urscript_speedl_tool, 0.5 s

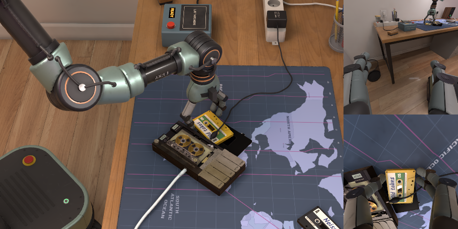R 38 1114 982, 2 100 1, 80 -2 60, 65, tips 0 -41 145, 12 41 146, -12 41 146. L -471 1059 1667, 84 28 -46, -49 4 -87, 126, tips 0 75 145, 12 -74 147, -12 -74 147. Camera 1137, -3 75 67, 100 4 0

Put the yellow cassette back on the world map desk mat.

speedl(in_tool([-0.001, 0.000, -0.001, 0.01, 0.00, 0.00]), a=5) # right
rq_move(166) # right
set_thumb([0.000, 0.026, -0.004]) # right
set_index([0.000, -0.018, -0.002]) # right
set_middle([0.000, -0.020, -0.002]) # right
speedl(in_tool([0.000, 0.000, 0.000, 0.00, 0.00, 0.00]), a=5) # left
rq_move(0) # left
set_thumb([0.000, 0.000, 0.000]) # left
set_index([0.000, 0.000, 0.000]) # left
set_middle([0.000, 0.000, 0.000]) # left
